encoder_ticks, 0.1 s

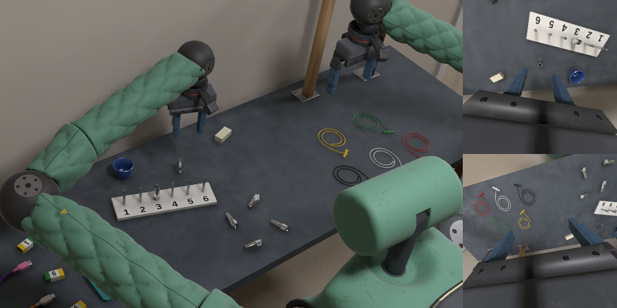R joints 106 69 -68 124 117 -116 62, 530 -361 313, 0 0 -100, 0 100 0, 110. L joints 98 25 -84 102 99 -98 60, 717 -40 159, 0 0 -100, 31 95 0, 49. Torso joints 452. Camera -382 849 1379, 54 -51 -67, -61 -79 11
3248,2832,1271,3458,3374,732,2756,110,3165,2334,1098,3210,3173,934,2727,49,452

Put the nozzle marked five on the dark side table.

3248,2831,1271,3457,3374,732,2756,110,3167,2334,1100,3209,3177,930,2728,49,451
